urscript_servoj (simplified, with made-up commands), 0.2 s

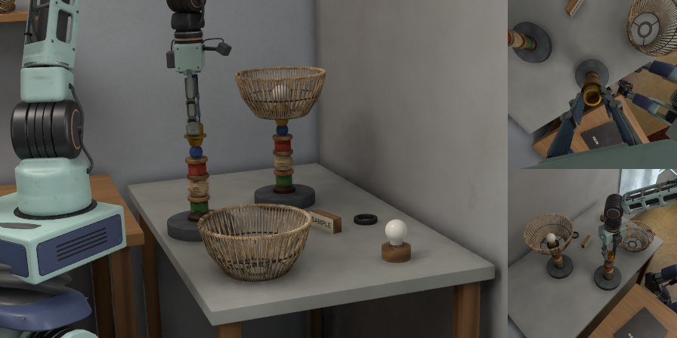R joints -33 19 -33 101 11 64 51, 489 43 998, 0 0 -100, -82 -57 1, 38. Torso joints 296. Base. Camera -962 -1171 1350, 79 57 -24, 58 -81 -4
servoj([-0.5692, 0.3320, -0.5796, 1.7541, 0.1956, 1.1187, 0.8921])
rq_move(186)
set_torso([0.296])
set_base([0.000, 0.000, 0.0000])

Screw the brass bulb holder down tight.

servoj([-0.6718, 0.3550, -0.7088, 1.7553, 0.2472, 1.1222, 1.3678])
rq_move(203)
